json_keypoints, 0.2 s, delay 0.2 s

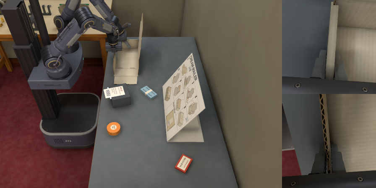R 417 23 800, 5 0 -100, 100 -1 5, 8. L 513 167 808, 48 1 -88, -1 -100 -2, 10. Base. Camera 580 -1431 1873, 1 71 -70, 100 -1 0
{"right": {"points": [411.9, 23.4, 920.3, 403.4, 22.9, 799.8, 431.3, 22.8, 801.1]}, "left": {"points": [455.3, 165.0, 913.3, 512.4, 151.9, 807.6, 512.7, 181.5, 808.2]}, "base": [0.0, 0.0, 0.000]}

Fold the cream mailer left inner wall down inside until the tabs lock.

{"right": {"points": [411.8, 19.2, 944.4, 384.2, 19.1, 823.4, 448.1, 19.3, 825.7]}, "left": {"points": [457.2, 164.1, 910.7, 514.0, 156.4, 804.3, 513.8, 183.6, 805.8]}, "base": [0.1, 0.0, 0.000]}
